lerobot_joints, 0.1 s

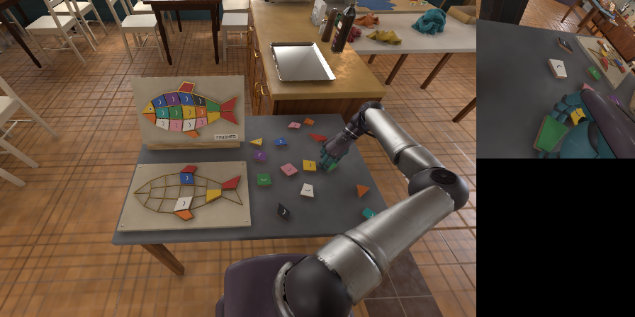R joints 61 82 72 57 -43 101 -125, 508 -246 18, 1 0 -100, -48 88 0, 49, tips 15 14 125, 24 78 126, 7 78 126, -10 40 66, -22 39 60. Torso joints 625. Base. Head -3 52. Camera 17 148 704, 62 -3 -79, -5 -100 0
{"j1.pos": 60.7, "j2.pos": 81.9, "j3.pos": 72.2, "j4.pos": 57.4, "j5.pos": -43.0, "j6.pos": 100.6, "j7.pos": -124.6, "grip.pos": 51, "thumb_x.pos": 14.6, "thumb_y.pos": 14.1, "thumb_z.pos": 124.6, "index_x.pos": 23.8, "index_y.pos": 77.8, "index_z.pos": 125.7, "middle_x.pos": 6.6, "middle_y.pos": 78.2, "middle_z.pos": 125.7, "ring_x.pos": -10.1, "ring_y.pos": 40.2, "ring_z.pos": 65.9, "little_x.pos": -21.8, "little_y.pos": 38.7, "little_z.pos": 59.7, "t1.pos": 625.3, "forward.pos": 0.0, "left.pos": 0.0, "turn_left.pos": 0.0, "pan.pos": -2.8, "tilt.pos": 51.7}

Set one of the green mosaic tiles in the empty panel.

{"j1.pos": 60.7, "j2.pos": 81.9, "j3.pos": 72.2, "j4.pos": 57.4, "j5.pos": -43.0, "j6.pos": 100.7, "j7.pos": -124.6, "grip.pos": 34, "thumb_x.pos": 15.5, "thumb_y.pos": 24.4, "thumb_z.pos": 123.1, "index_x.pos": 23.4, "index_y.pos": 73.1, "index_z.pos": 124.7, "middle_x.pos": 6.3, "middle_y.pos": 73.3, "middle_z.pos": 124.2, "ring_x.pos": -10.1, "ring_y.pos": 40.2, "ring_z.pos": 63.4, "little_x.pos": -20.8, "little_y.pos": 39.7, "little_z.pos": 57.7, "t1.pos": 625.2, "forward.pos": 0.0, "left.pos": -0.1, "turn_left.pos": 0.0, "pan.pos": -3.0, "tilt.pos": 51.7}
